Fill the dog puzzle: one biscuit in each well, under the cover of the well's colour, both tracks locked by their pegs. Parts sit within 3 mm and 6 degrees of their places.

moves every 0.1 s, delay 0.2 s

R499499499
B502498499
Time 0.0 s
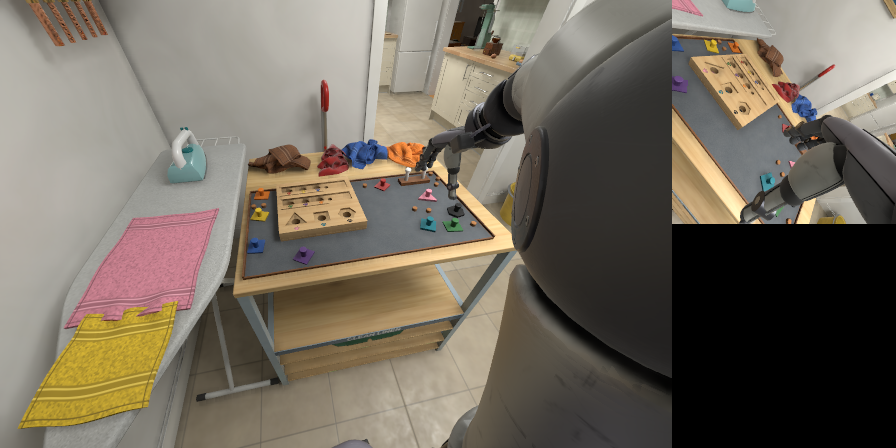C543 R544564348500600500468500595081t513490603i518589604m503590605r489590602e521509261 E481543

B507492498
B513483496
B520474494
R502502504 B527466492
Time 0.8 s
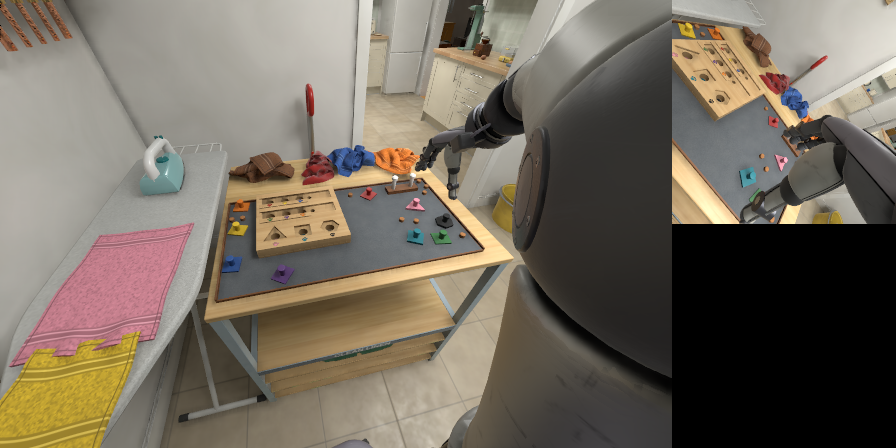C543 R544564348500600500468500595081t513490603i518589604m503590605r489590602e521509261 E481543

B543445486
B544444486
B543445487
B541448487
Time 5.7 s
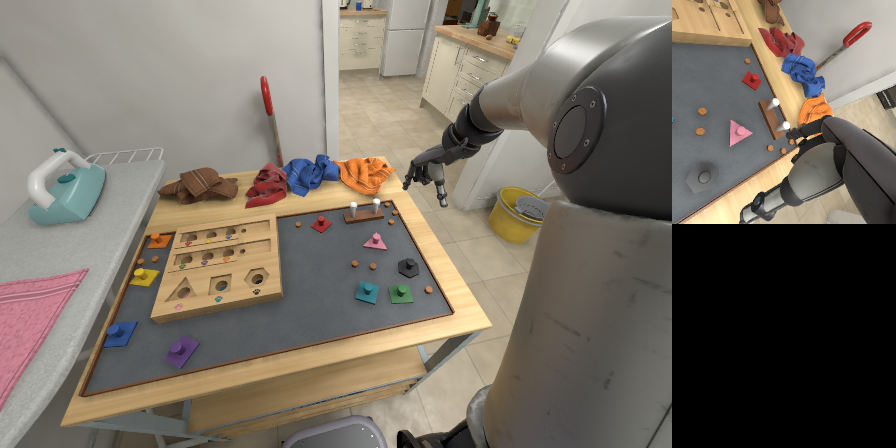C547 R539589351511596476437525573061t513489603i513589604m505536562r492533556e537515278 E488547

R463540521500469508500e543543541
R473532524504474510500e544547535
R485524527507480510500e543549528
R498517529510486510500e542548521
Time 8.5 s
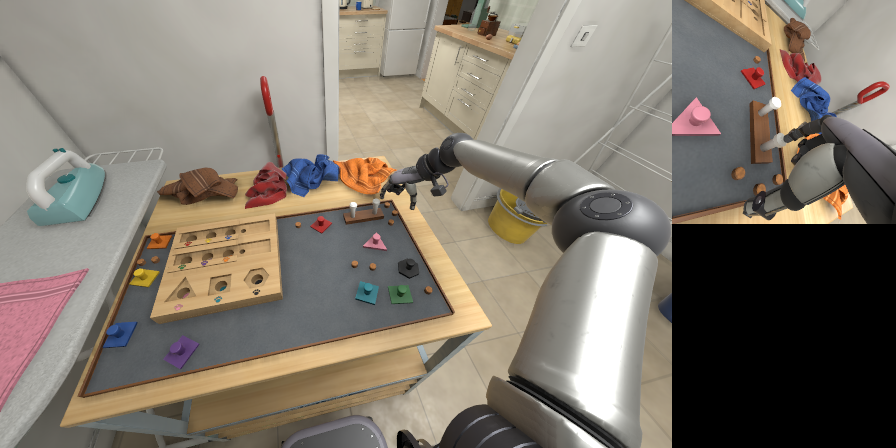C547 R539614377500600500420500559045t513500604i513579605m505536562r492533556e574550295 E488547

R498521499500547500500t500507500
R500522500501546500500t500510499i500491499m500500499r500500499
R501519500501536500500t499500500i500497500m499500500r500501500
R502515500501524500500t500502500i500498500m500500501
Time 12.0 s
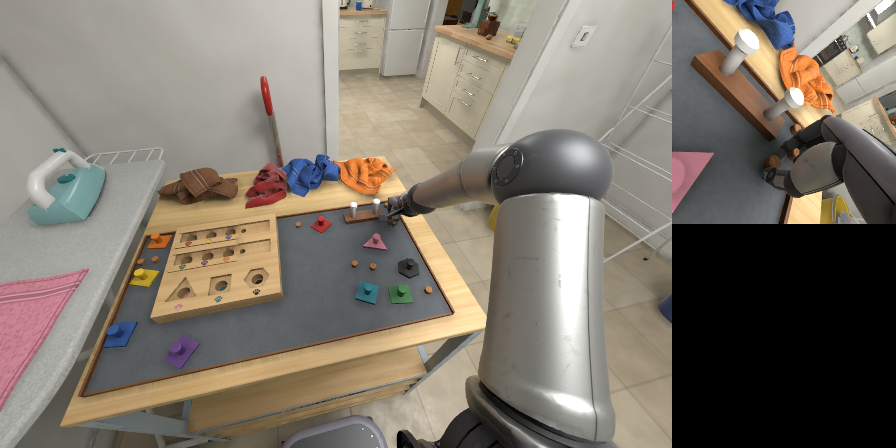C547 R539632377500600503488497599005t513527604i513553605m505537557r492535551e549537300 E488547

R499497499t502504499i500496499
R499489499e487492497
R495478497501498499500e479484492
R484464491502496497500e470473484
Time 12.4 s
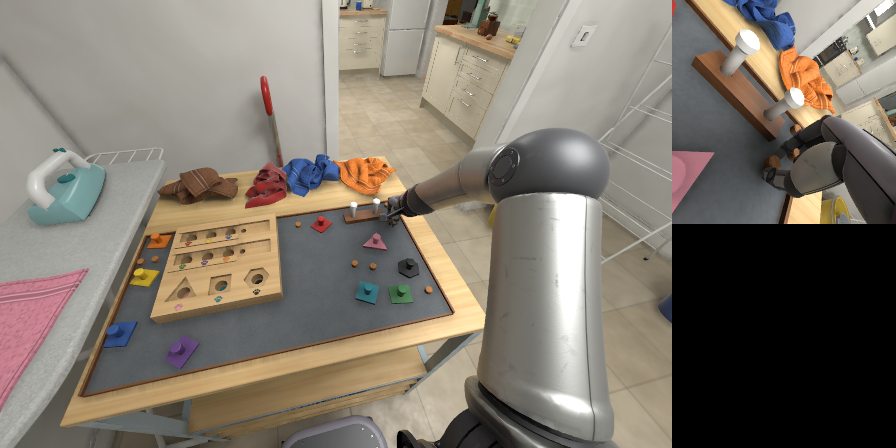C547 R539632377500600503487497599006t513527604i513553605m505537557r492535551e548536300 E488547

R469458483503494495500e469467476
R452467472503492493500
R440482463504489491500
R432494459504487490500
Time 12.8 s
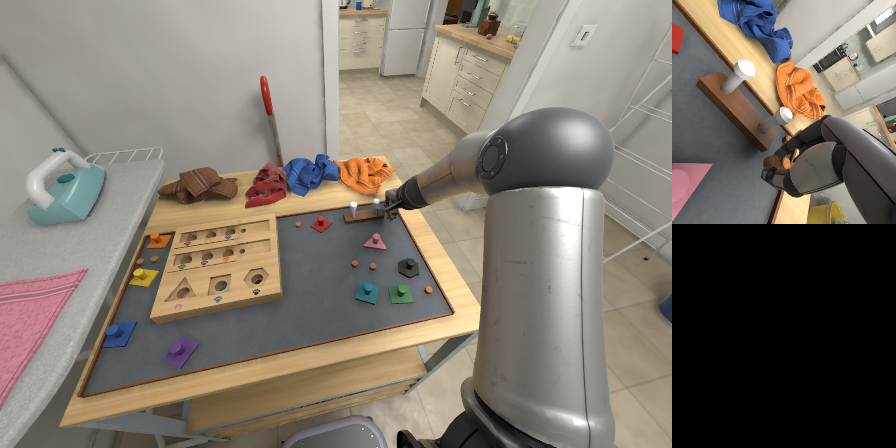C547 R533621374503600505482495598006t514527604i513553605m505537557r492535551e538527293 E488547

R429498458505486489500t499505499
R428499458506485488500
R427500457506485488500e465491488
R428500457506484488500e456493485
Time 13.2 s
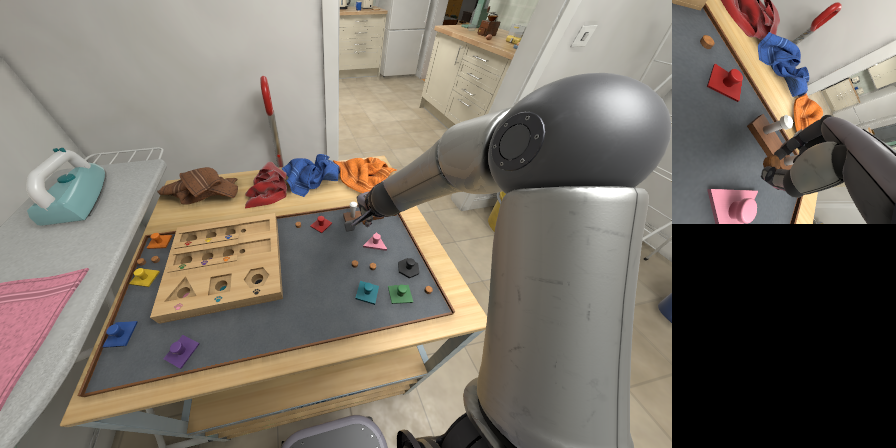C547 R511619361513598512468493594005t514527604i513553605m505537557r492535551e534522288 E488547

R429500457505485489500e448494480
R429500457505485489500e444497476
R429501456505485489500e454502482
R429501456505486489500e470507495
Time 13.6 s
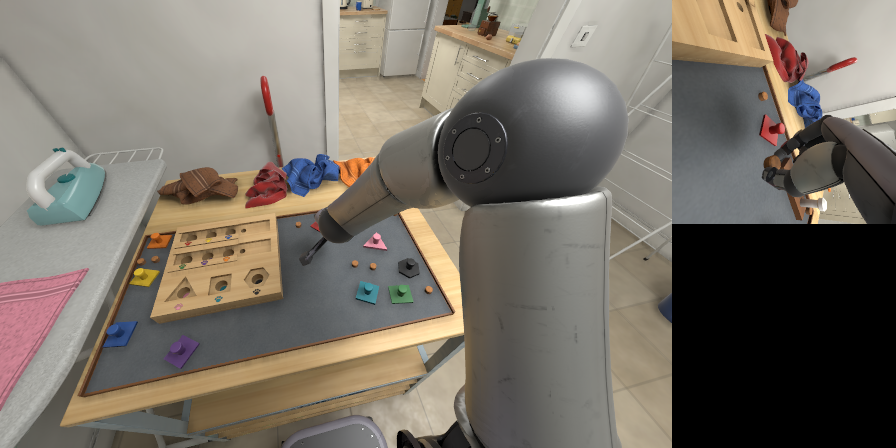C547 R488619348524595521451493587005t513527604i513553605m505537557r492535551e518520282 E488547

R431501458505487490500e483513509
R437501462504490492500e485517514
R445502467503492494500e486519516
R457505474502494496500e488520516
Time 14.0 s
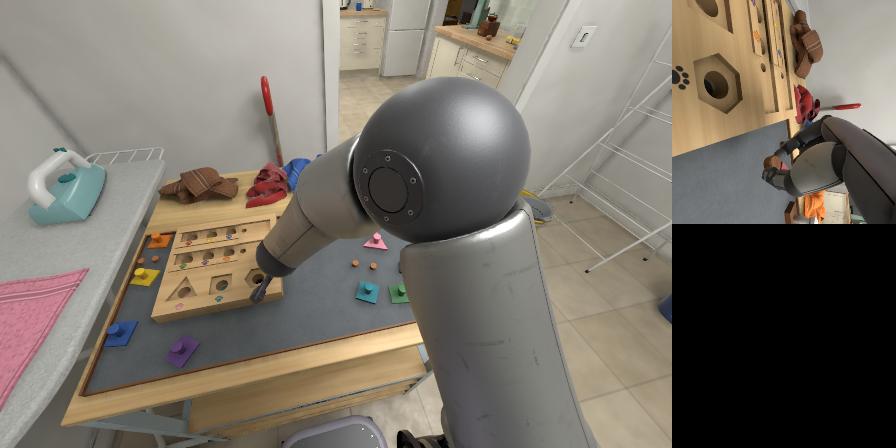C547 R465619334531590532437495577005t513527604i513553605m505537557r492535551e509523282 E488547

R470508481501496497500e490519515
R483510489e492515511
R491510495
R497507498500499500500
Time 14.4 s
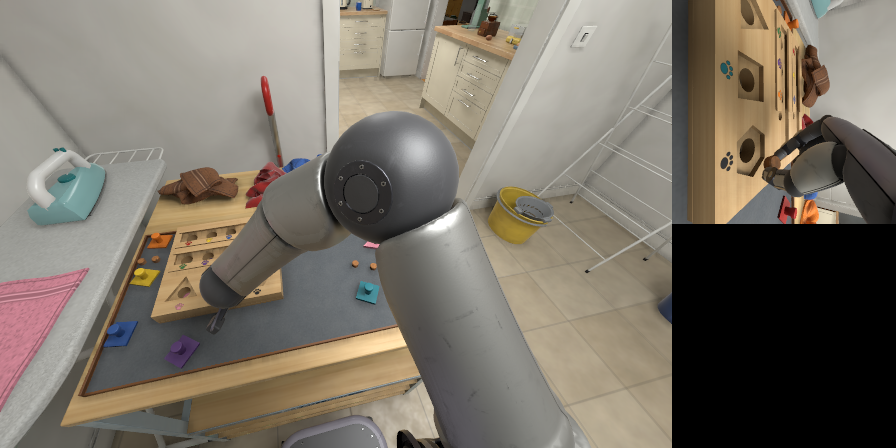C547 R452621326534587536432497573005t513527604i513553605m505537557r492535551e505529287 E488547

hold
hold
hold
R500499500
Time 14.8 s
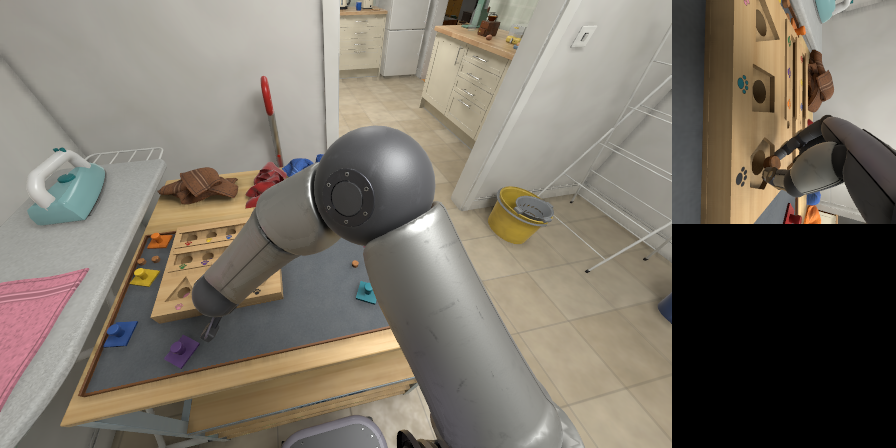C547 R450623325534587536431497572005t513527604i513553605m505537557r492535551e504531288 E488547

hold
R499500500
R500502500e501504504
R500505500e502507508
R500506500e504508511
R500506500e503508510
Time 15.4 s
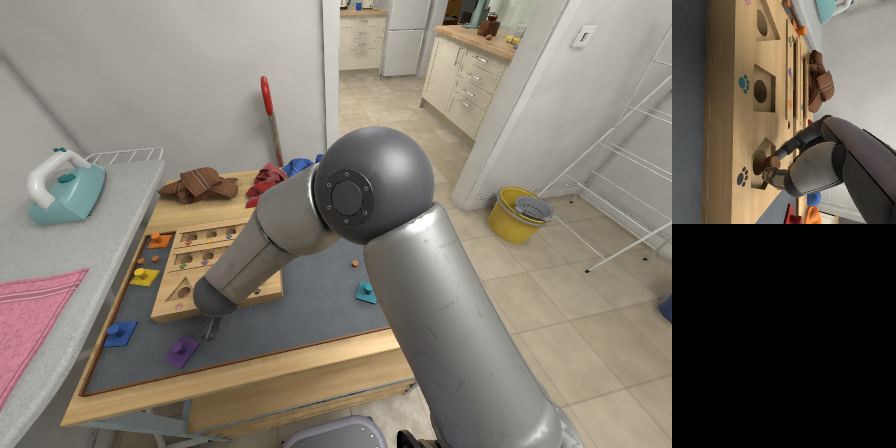C547 R450624325534587536431497572005t513527604i513553605m505537557r492535551e505531289 E488547

hold
hold
R500500499500501500500
hold
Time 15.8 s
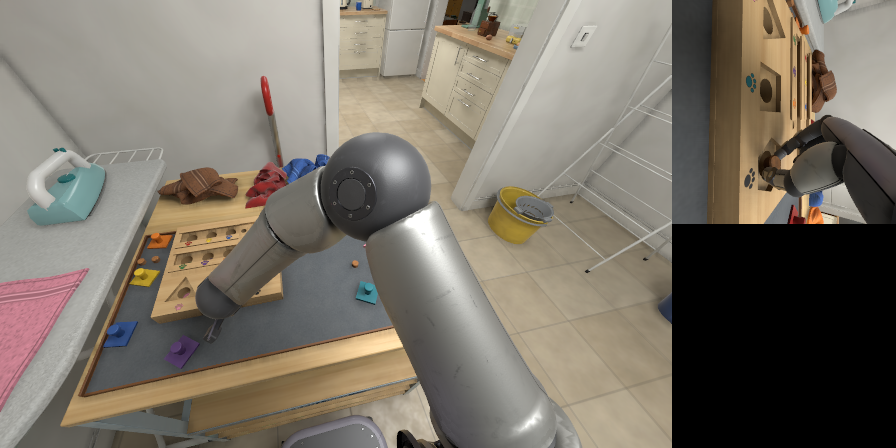C547 R450625325534587536431497572005t513527604i513553605m505537557r492535551e505534291 E488547

hold
Rt501504499
R500499500t500502500i500498500
Rt500499500i500501500
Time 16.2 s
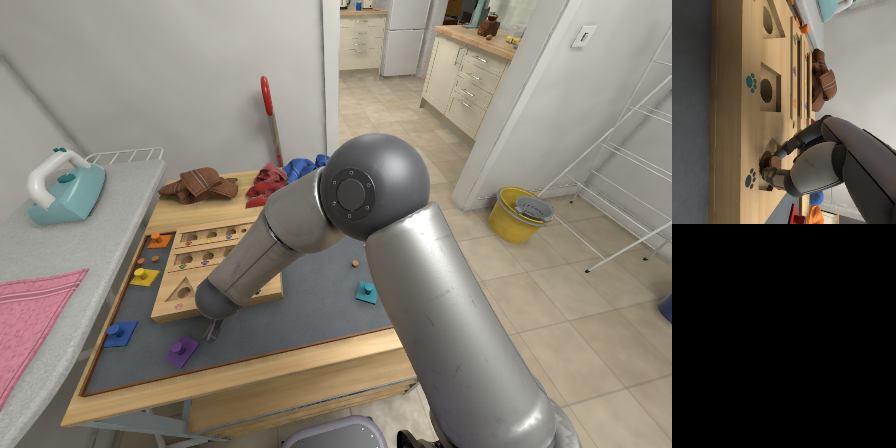C547 R450625325534587536432497573005t513527605i513553605m505537557r492535551e505534291 E488547

Rt500498500i500502500
Rt500497500i500503500
hold
Rt500498500i500501500m500500501r500500501
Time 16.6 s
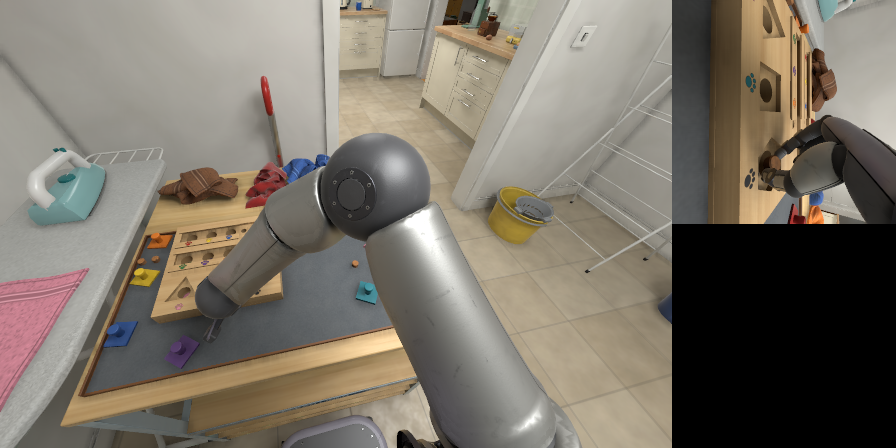C547 R450625325534587536432497573008t513525605i513555605m505537557r492535551e505534291 E488547

Rm500500502r500499503
Rt500499500
R500496499m500500502r500499503
R500492499m500500502
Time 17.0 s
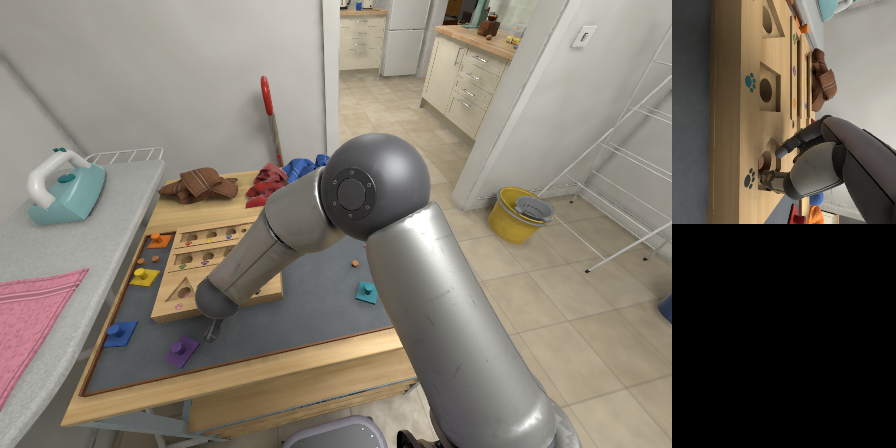C547 R450625325534587536432497573011t513523605i513556605m505537559r492534554e505534291 E488547

R500491499
Rm500500502r500500501
hold
hold
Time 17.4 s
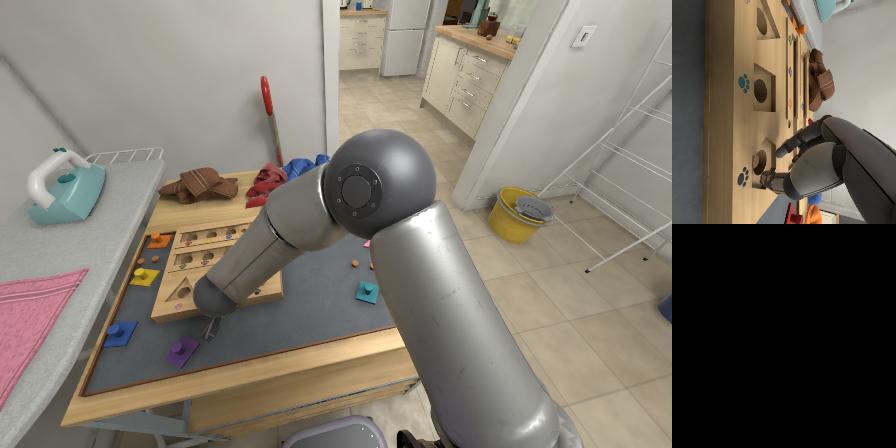C547 R450623325534587536432497573011t513523605i513556605m505537561r492534555e506532291 E488547

Rm500500501
hold
hold
R501500500
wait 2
R500500500
hold
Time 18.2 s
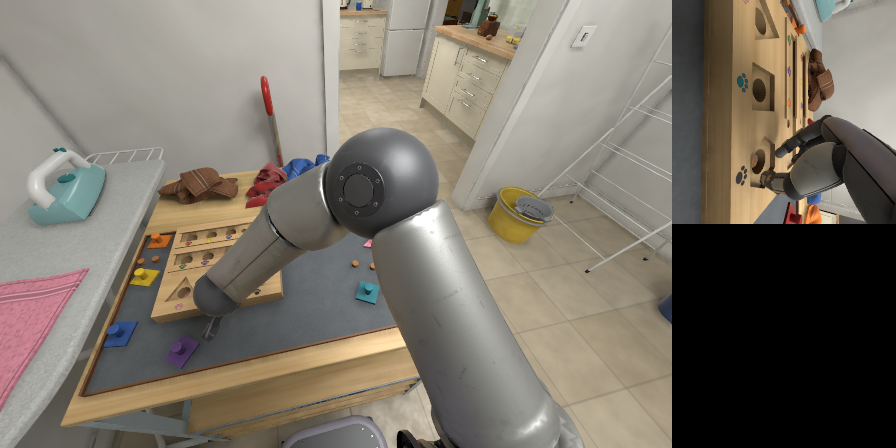C547 R451623326534587536432497573011t513523605i513556605m505537562r492534556e506532291 E488547

hold
R500497499t500495500i500505500
R500492499499500501500
R500482500497500504500
R501472501492500508500
R502460502481499518500
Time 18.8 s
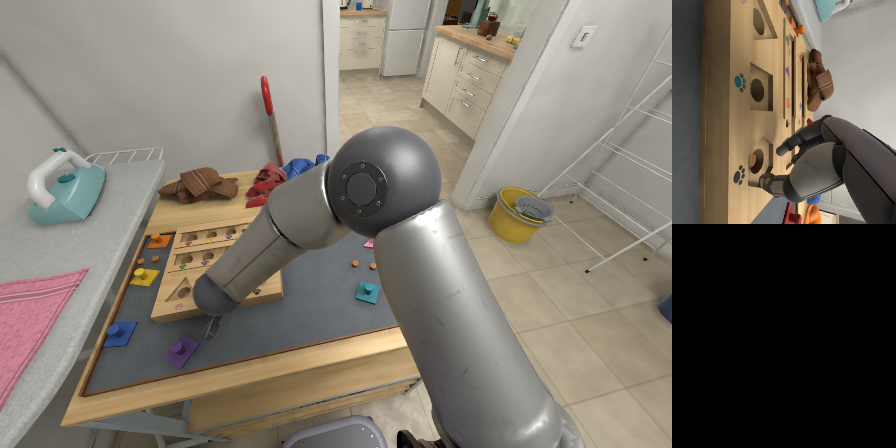C547 R451621325533588535432497573018t513519605i513560605m505537562r492534556e508531291 E488547

R504454503471499526500
R504456504471499527500
R504465504478499521500
R501479502488500512500
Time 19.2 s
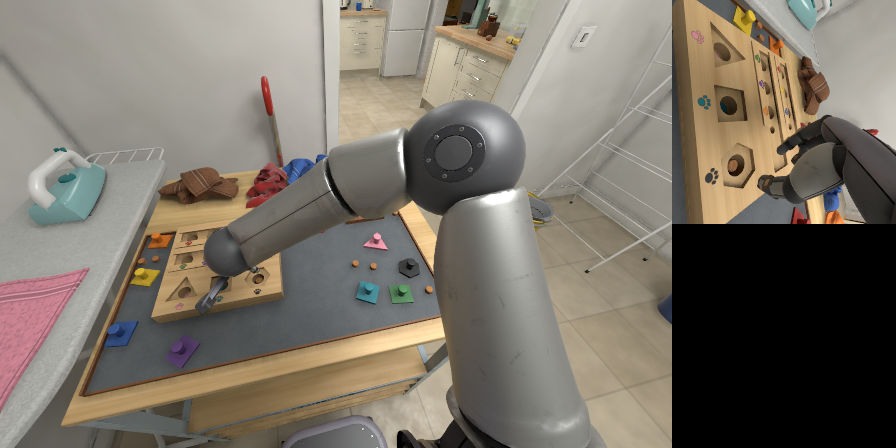C547 R451607326507599507432500573018t513518605i513561605m505537562r492534556e528529295 E488547

R499490500495500505500
hold
R499499499
hold
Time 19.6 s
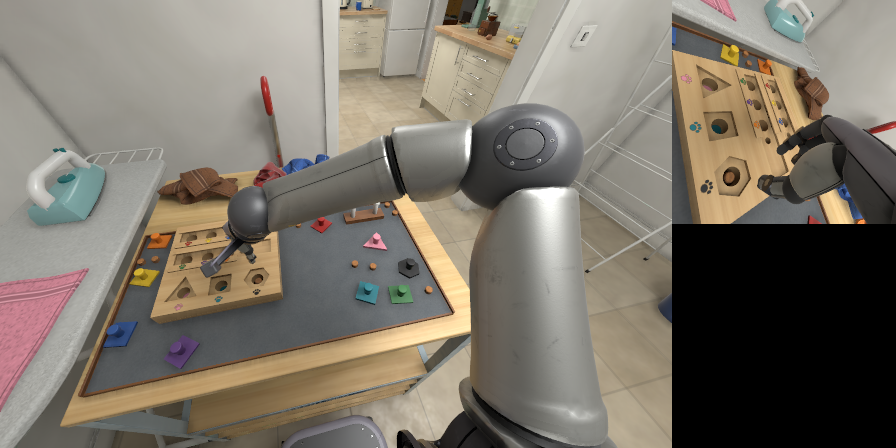C547 R451603326500600500431500573018t513518605i513561605m505537562r492534556e536530297 E488547

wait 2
R499498501501500501500
R499496504502501503500
R499493509504502505500
R499490513505502508500
R498487516507502510500
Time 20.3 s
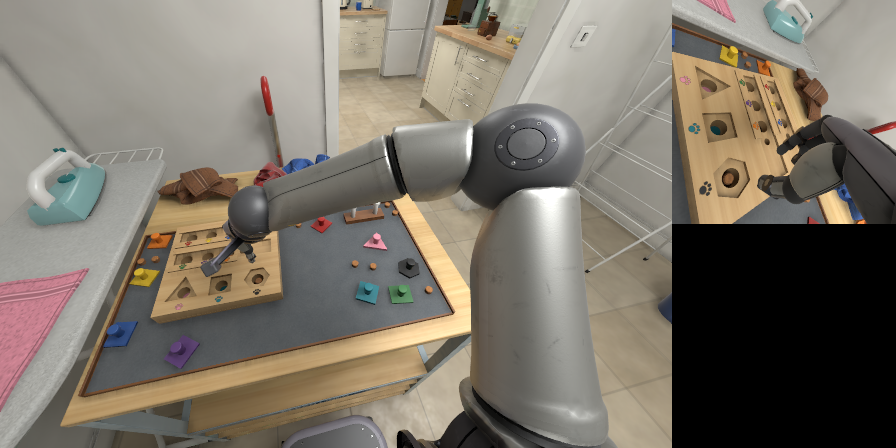C547 R450602327498600501432498573018t513518605i513561605m505537562r492534556e536530296 E488547

R498484518508502512500
R498480519509501514500
R499477519509500516500e518502499
R500475517508498518500e520501498
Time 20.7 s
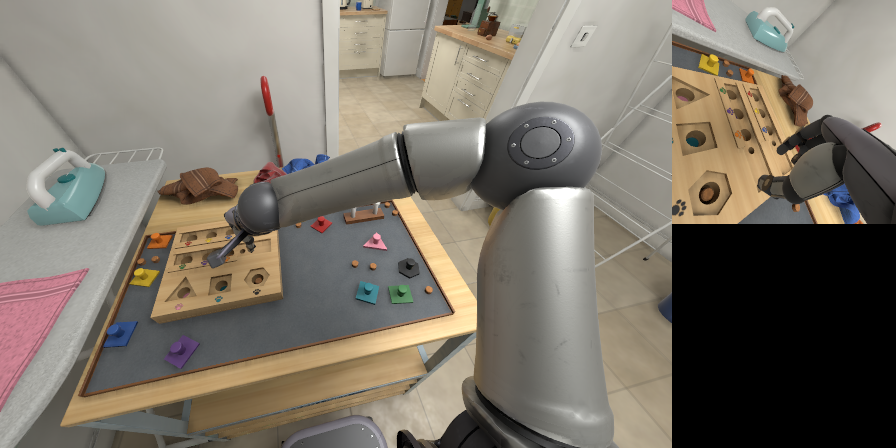C547 R449597333485598510435482574018t513518605i513561605m505537562r492534556e540530296 E488547

R501474515508496519500e521501497
R503474511507494518500e522501496
R505475506505492517500e523502496
R508478500503490515500e524502495
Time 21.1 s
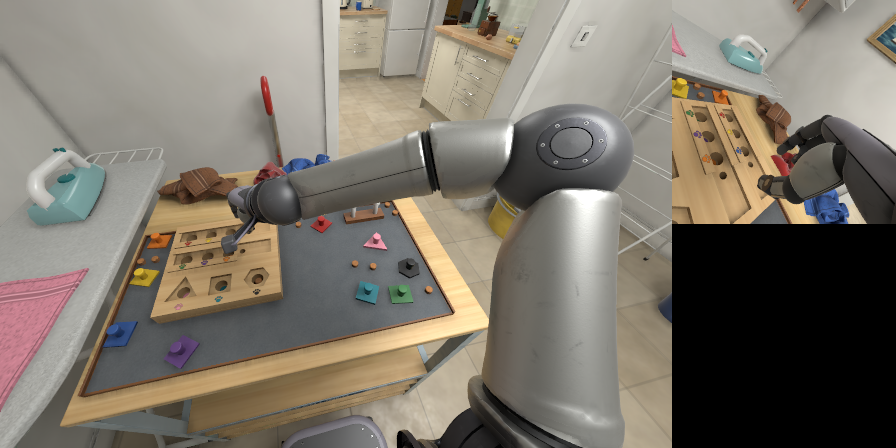C547 R449590339467593518438465570018t513518605i513561605m505537562r492534556e546530295 E488547

R511482495501488513500e525503494
R514489491499487509500e526504494
R519496487497486505500e526505493
R523502485496486501500e526505493
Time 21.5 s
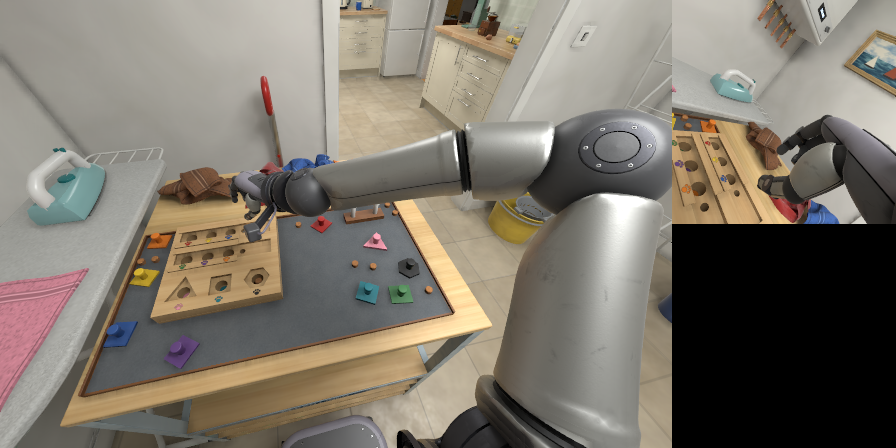C547 R451582339450585516438451561018t513518605i513561605m505537562r492534556e555531293 E488547

R528509484494487497500e526506492
R532516485493489493500e526507491
R537522487492492489500e525508491
R540526490492495486500e525508491
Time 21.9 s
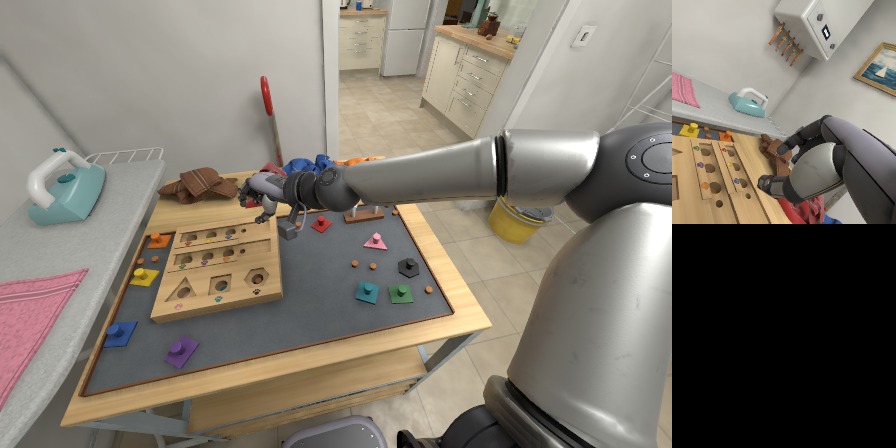C547 R459583334447585503430453554018t513518605i513561605m505537562r492534556e563533291 E488547

R543528493493499483500e523508491
R545529497494502482500e522509490
R547529501495506481500e521509490
R547528505496509481500e519509491
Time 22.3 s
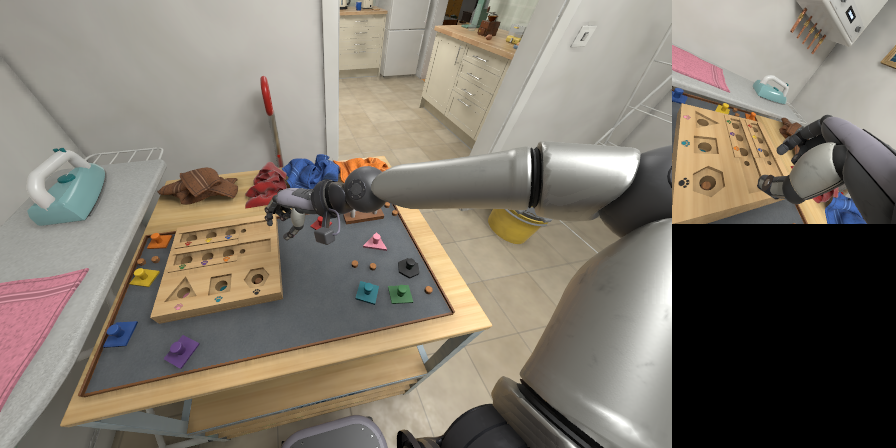C547 R473592330460592493421470553018t513518605i513561605m505537562r492534556e571536287 E488547

R545526508498511482500e517509492
R543523510500512483500e515509492
R540520511501513485500e514509493
R537515513502513486500e513508493
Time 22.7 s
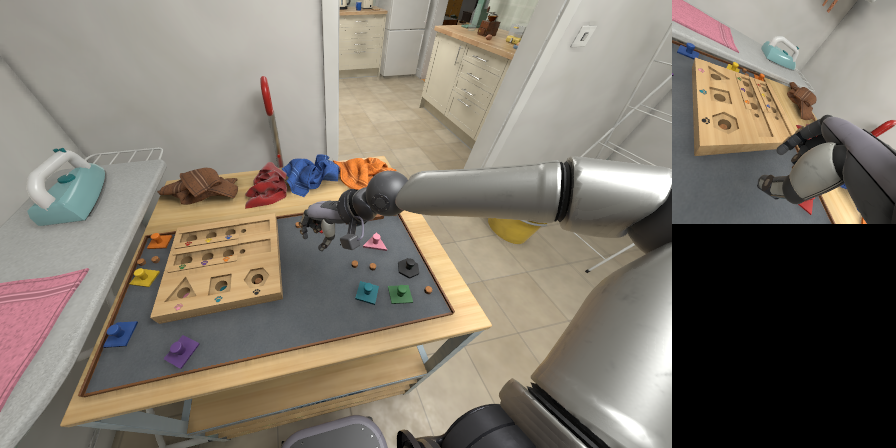C547 R491603332481598492423490563018t513518605i513561605m505537562r492534556e578539285 E488547

R533512513503513488500e511507494
R529509512503512490500e509506495
R524507510503511492500e508506495
R519505508503509494500e506504496
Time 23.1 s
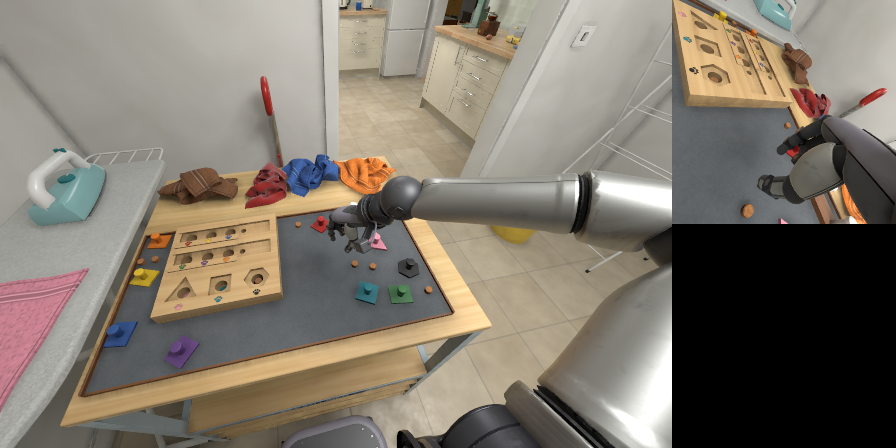C547 R502607336493600496431498572018t513518605i513561605m505537562r492534556e582542282 E488547

R513503506503506496500e505504497
R507501503502504498500
R503500501
hold
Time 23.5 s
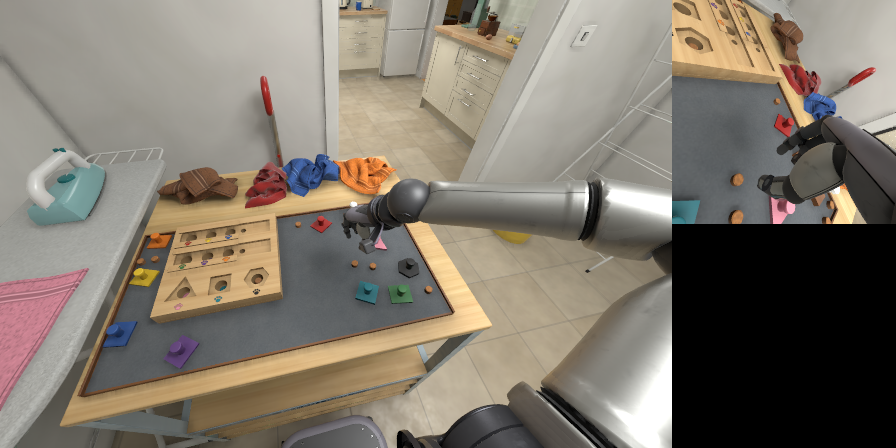C547 R509609339499600499438500579018t513518605i513561605m505537562r492534556e583543281 E488547

hold
hold
R499510500500495499500
R499522501501488499500
R499539501500478499500
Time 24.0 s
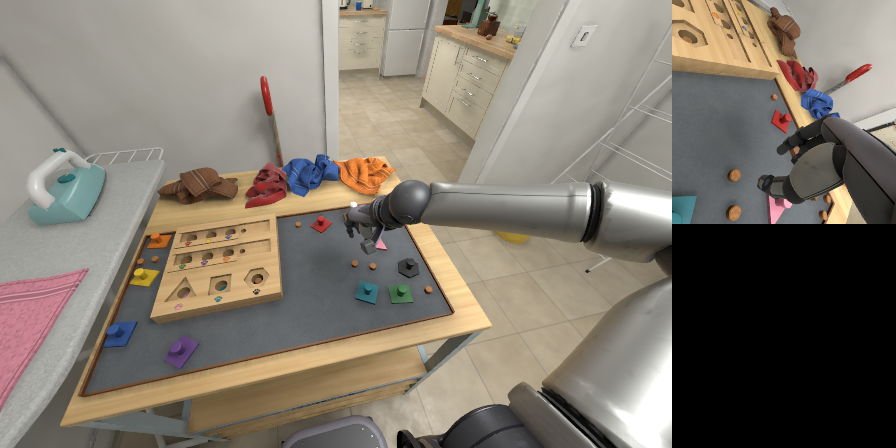C547 R509609339500600500439500580018t513518605i513561605m505537562r492534556e583543281 E488547

R499548501500471500500
R500545500500475500500
R500534500501483500500
R499519499501492500500
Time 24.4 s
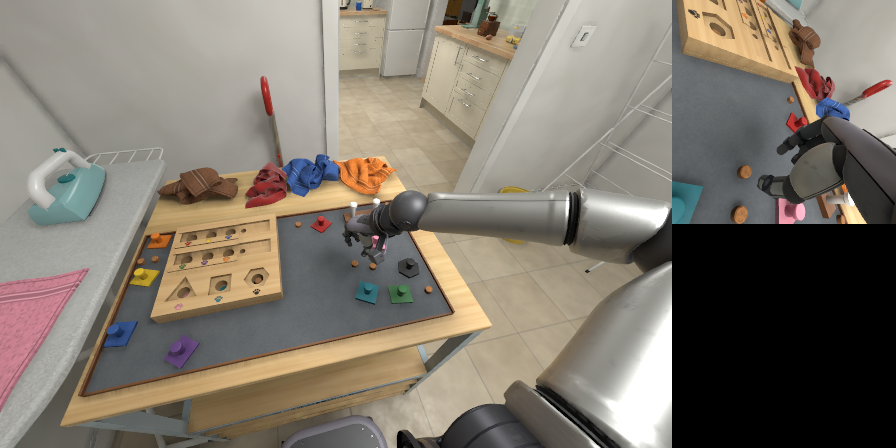C547 R509622340501600499422501562018t513518605i513561605m505537562r492534556e583550286 E488547

hold
hold
hold
hold
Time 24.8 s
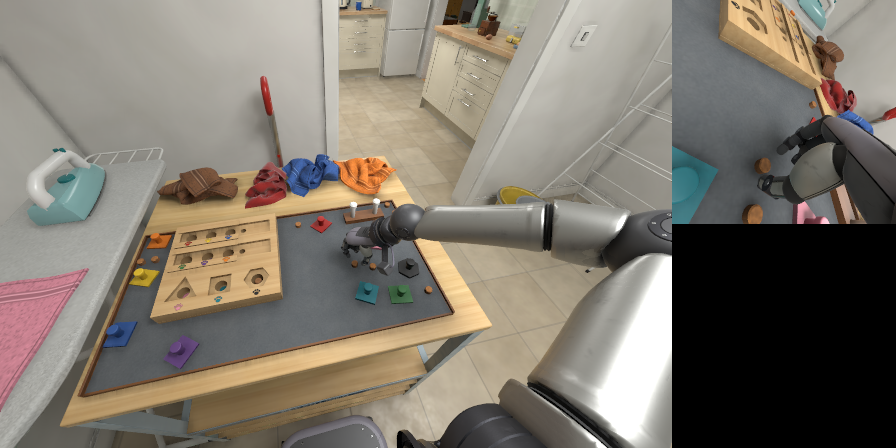C547 R509628340500600500416500554018t513518605i513561605m505537562r492534556e583553288 E488547

R499504500501500502500t500507500i500495500
R498508500502500503500
R499511500t500507500i500495500
R499510499501500502500t500505500i500494500
Rt500505500i500495500
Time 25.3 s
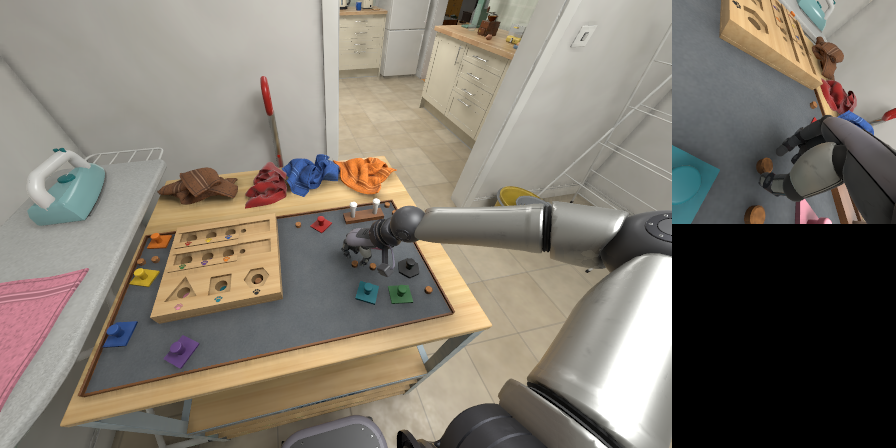C547 R509630340498600501416498554011t513523605i513557606m505537562r492534556e583554288 E488547

R499503499t500505500i500494500
Rt500502499i500497499
Rt501504498i501495498m500500498r500500498
Rm500500497
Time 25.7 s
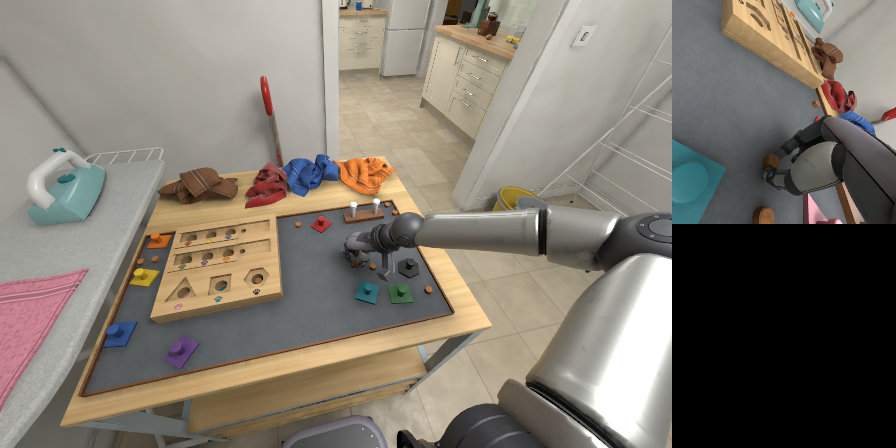C547 R509632340497600502416496554005t513527605i513553606m505537562r492534556e583554289 E488547

Rt500507499i501494499r500500497
Rt500507499m500500497
hold
Rr500501498
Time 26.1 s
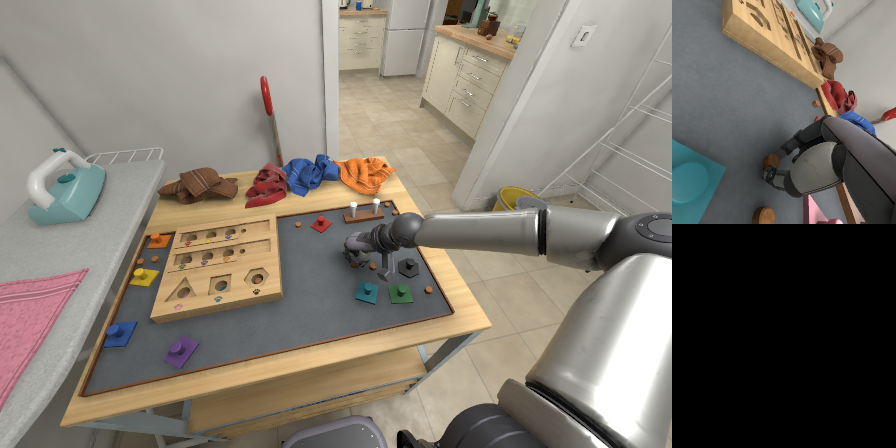C547 R509632340497600502416497554005t513527605i513552606m506537560r492534553e583554289 E488547

R499499500
R498491499e503501497
R494480498501500499500e503496495
R479469494503500498500
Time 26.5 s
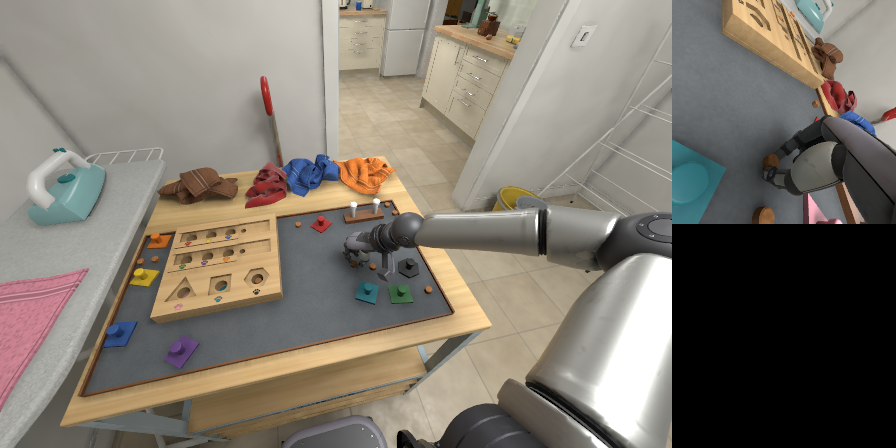C547 R509632340497600502416497554005t513527605i513552606m506537558r492535551e583554289 E488547

R460463489505500497500
R440469485508500495500e454458517
R426480481509500494500e440464525
R419491479511500493500e431476530
